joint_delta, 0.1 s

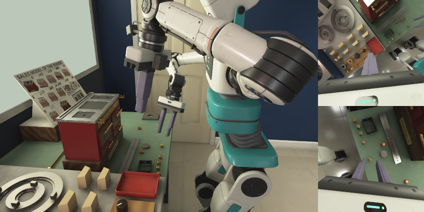R joints 77 34 -102 132 51 -69 41, 335 -23 81, 23 31 -92, 89 -45 8, 38. L joints 154 73 -122 120 -68 100 14, 364 340 364, 20 0 -98, -49 -86 -10, 0. Torso joints 361. Base. Camera 249 871 592, 11 -92 -38, -99 -12 -1

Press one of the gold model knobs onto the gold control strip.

R492483508456565499495500 B500500500
